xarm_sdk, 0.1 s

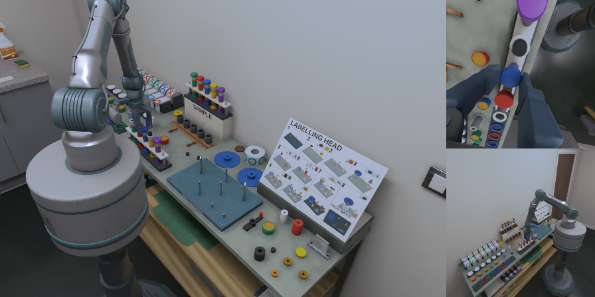R 388 327 1008, 0 0 -100, -100 5 0, 37. Base. Camera -274 -882 1902, 57 56 -60, 72 -70 2
arm.set_servo_cartesian([387.9, 326.7, 1008.1, -179.9, 0.2, -92.8])
arm.set_gripper_position(350)
base.move(0.0, 0.0, 0.0)

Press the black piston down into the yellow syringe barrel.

arm.set_servo_cartesian([387.9, 326.1, 1008.3, -180.0, 0.1, -92.8])
arm.set_gripper_position(262)
base.move(0.0, -0.1, 0.0)
